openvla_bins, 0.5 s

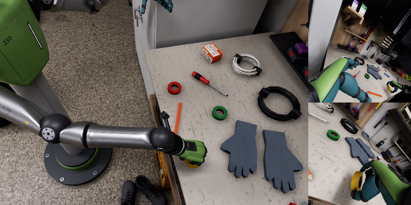R 144 202 830, 10 61 79, 99 -13 -3, 38, tips 16 10 125, 15 81 125, 6 45 63, -10 43 56, -22 42 51. L 11 -393 938, 18 97 -19, -98 18 -3, 96, tips 15 12 123, 21 -106 124, 4 -106 125, -13 -107 122, -28 -104 102. Camera 864, 1 -55 -83

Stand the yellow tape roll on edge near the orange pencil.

126 94 146 195 135 145 61 128 128 128 128 128 128 128 128 128 128 128 128 128 128 128 128 128 128 128 128 128 255 128 128 128 128 128 128 128 128 128 128 128 128 128 128 128
